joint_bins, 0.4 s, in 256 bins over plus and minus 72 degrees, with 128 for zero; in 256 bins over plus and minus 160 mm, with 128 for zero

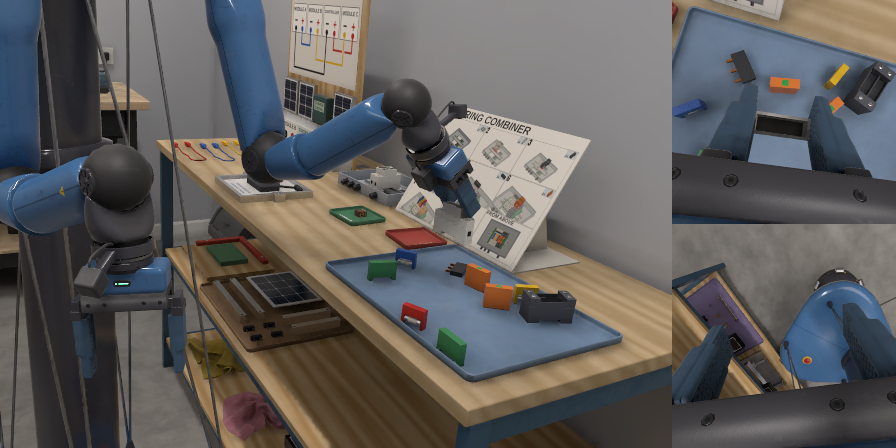R joints 11 -13 127 0 -107 -138, 359 -269 53, 11 -2 -99, -79 -61 -8, 94. L joints -9 14 109 -40 -105 -123, 547 284 172, 28 58 -77, 90 -43 0, 44. Torso joints 762. Base. Camera 888 -737 472, -47 82 -32, 85 52 8

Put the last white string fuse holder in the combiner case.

128 128 128 128 128 128 255 148 118 143 125 122 127 90 128 128 128 128
